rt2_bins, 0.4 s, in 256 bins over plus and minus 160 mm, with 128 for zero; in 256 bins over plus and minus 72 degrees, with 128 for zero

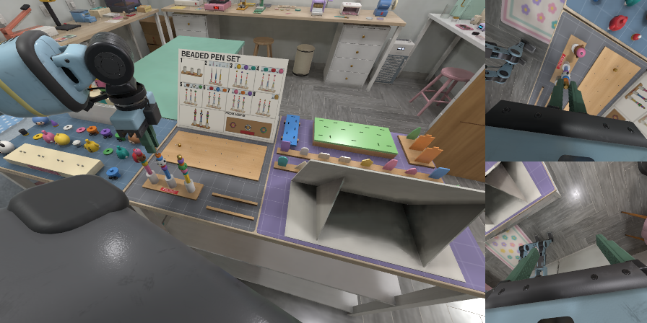R 390 -467 352, 0 0 -100, 0 -100 0, 110. L 379 418 176, -1 0 -100, 88 48 -1, 12. Base. Head 30 48. Camera 184 39 513, 58 33 -74, 50 -87 0

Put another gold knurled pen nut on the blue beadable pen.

0 128 128 128 128 128 128 0 128 126 124 128 128 128 234 128 128 128 128 128
